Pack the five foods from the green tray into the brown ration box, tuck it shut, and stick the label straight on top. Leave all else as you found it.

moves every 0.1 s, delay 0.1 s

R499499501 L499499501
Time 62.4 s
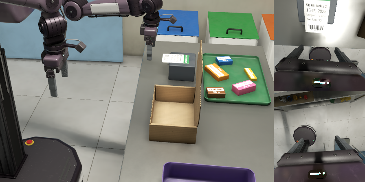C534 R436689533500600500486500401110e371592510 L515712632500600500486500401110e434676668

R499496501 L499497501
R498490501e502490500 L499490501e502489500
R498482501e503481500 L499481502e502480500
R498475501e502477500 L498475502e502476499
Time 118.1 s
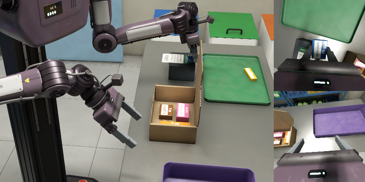C534 R500683467570571492488500401110e379648449 L558712618522598502508500400048e466678600

L451500460500504501500
L455500459499503500500
L461500456499503500500
L471500452500503500500
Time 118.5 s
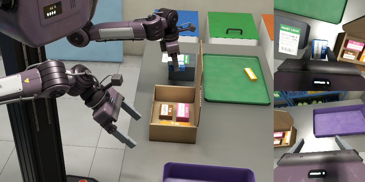C534 R500683466570571492488500401110e379648449 L536712597522598500502500400048e441671609

L480500449500504501500e521490553
L490501446499504501500e546496543
L498502443499503500500e560502524
L504502440499503500500e564506502
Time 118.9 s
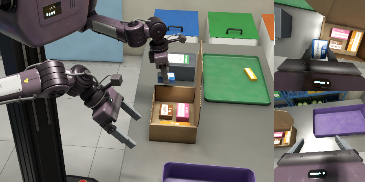C534 R500683467570571492488500401110e379648449 L528712576521598500497500400048e451668626

L507501439500504500500e558510482
L509500438500504500500e548512467
L509500440499503500500e538512458
L507499450499503500500
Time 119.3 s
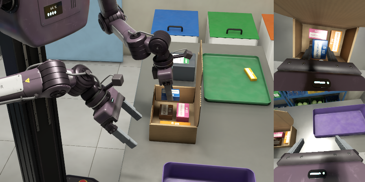C534 R500683466570571492488500401110e379648449 L532713546521598499492501400048e481672618

L506499463
L504499480
hold
hold
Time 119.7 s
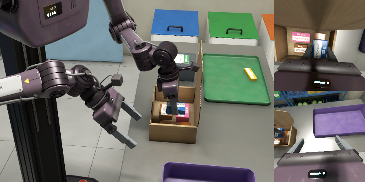C534 R500683466570571492488500401110e379648449 L534713532521598498490500401048e486674609

hold
L500514501
L500529501
L499534502
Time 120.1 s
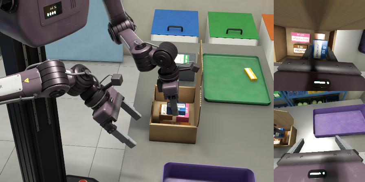C534 R500683467570571492488500401110e379648449 L534715533521598498489500401048e484674609

L499531501
L499522501
L499512501500501500512
L500505501
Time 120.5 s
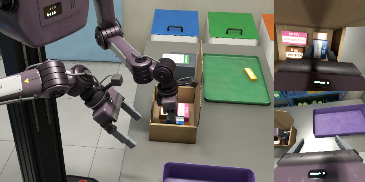C534 R500683466570571492488500401110e379648449 L534729533521598498489500401048e471677603

hold
hold
hold
hold
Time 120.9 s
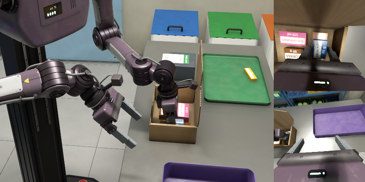C534 R500683466570571492488500401110e379648449 L534730533520598498488500401060e471677602

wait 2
L500486501
L500472502
L501465506500499499500
L502464513500499499507
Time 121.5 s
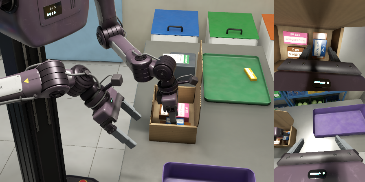C534 R500683466570571492488500401110e379648449 L534724533521598498489500401060e476676606

L505472528500499500500
L508484543500498499515
L511493554500498498500
L513497559500498498523
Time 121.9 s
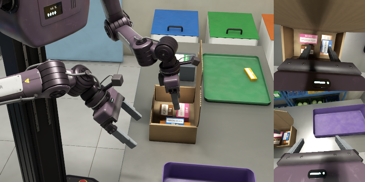C534 R500683466570571492488500401110e379648449 L537712547523597498491500400067e476673619

L513499561500497498500
L513500562500497498508
L514500562501497498500
L514501563501497498508
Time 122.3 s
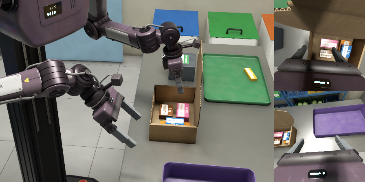C534 R500683467570571492488500401110e379648449 L542711571525597498494499400091e458674617

L514501563501497497500
L514501562501497498508
L518502557501497498500
L524503550501497498500
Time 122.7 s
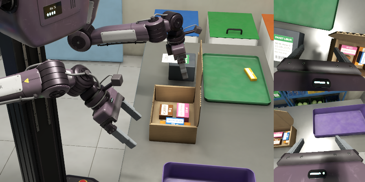C534 R500683466570571492488500401110e379648449 L549711601528596500499500400107e452676591

L533505540501497498500
L541505532500497498500
L550506522500497498500
L556506514501498497500
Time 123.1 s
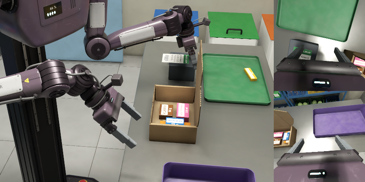C534 R500683467570571492488500401110e379648449 L562713617531595501503500400107e466678586

L560507510501498497500e559490497
L562507507500497498500
L563506506500497498500
L562506507500497497500
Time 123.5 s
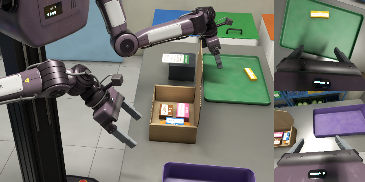C534 R500683467570571492488500401110e379648449 L592717623533594502508500400107e498671586

L562506506500498497500
L560505505500498497500
L547503504
L531501502501499498500
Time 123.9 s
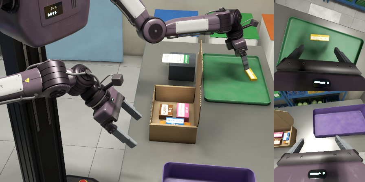C534 R500683467570571492488500401110e379648449 L616720626536593504511500401107e515661589

L515500499
hold
hold
L498498499
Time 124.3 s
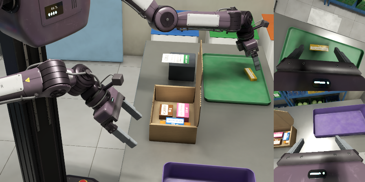C534 R500683467570571492488500401110e378648449 L625720627537593505512500401107e522654592

hold
L499502500
L498514500
L497526500
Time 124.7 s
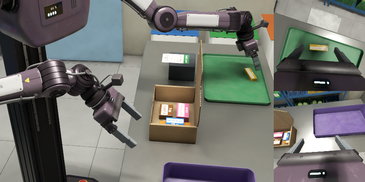C534 R500683467570571492488500401110e379648449 L624721627537593505512500401107e522654592

L497528500
L498523500
L498515500
L498508499
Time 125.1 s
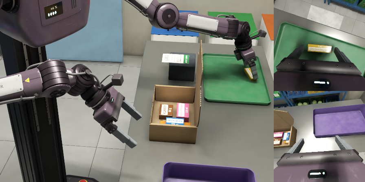C534 R500683467570571492488500401110e379648449 L624733627537593505512500401107e524652596

L498502499
hold
hold
L498498500499501500479
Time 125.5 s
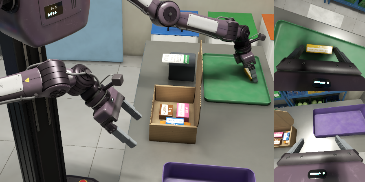C534 R500683467570571492488500401110e379648449 L624735627537593505512500401107e525651597

hold
hold
hold
hold
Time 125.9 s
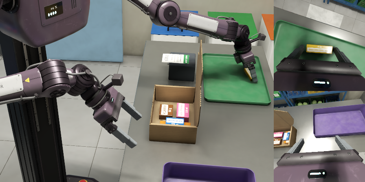C534 R500683467570571492488500401110e379648449 L624735627537593504511499401100e525651597

hold
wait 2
L498499500500500500495
hold
hold
